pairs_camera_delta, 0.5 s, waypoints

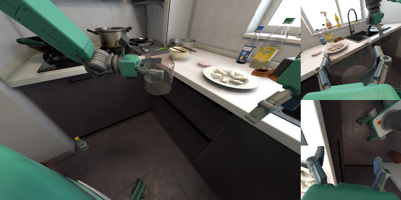R 302 35 255, 0 76 65, -95 20 -24, 116. L 39 -117 349, 100 4 0, -3 65 -76, 106. Base. Head 24 40. Camera 1108, 0 -76 -65

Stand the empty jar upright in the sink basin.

R: position x=+0 y=+0 z=-1 rotation rx=+0.0 ry=+0.1 rz=-0.1 | L: position x=+0 y=+0 z=-1 rotation rx=+0.0 ry=-0.1 rz=-0.1 grip=-9 | base forward=+47 left=-145 turn_left=-15.0
